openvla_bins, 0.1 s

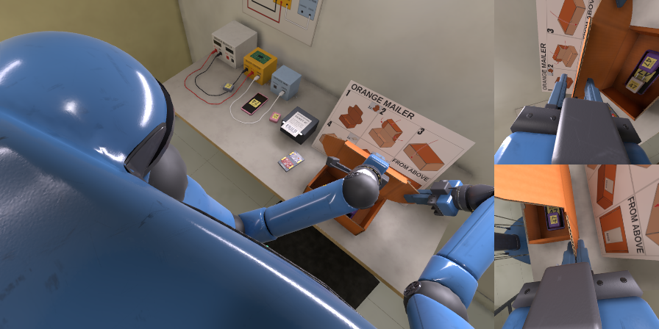R 512 101 732, -39 10 92, 67 -65 35, 6. L 364 -3 676, 56 -26 79, -38 76 52, 36. Base. Camera 1675, 0 -49 -87

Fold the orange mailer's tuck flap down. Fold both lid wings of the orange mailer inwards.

128 128 128 128 128 128 1 115 124 120 116 125 132 109 128 128 128
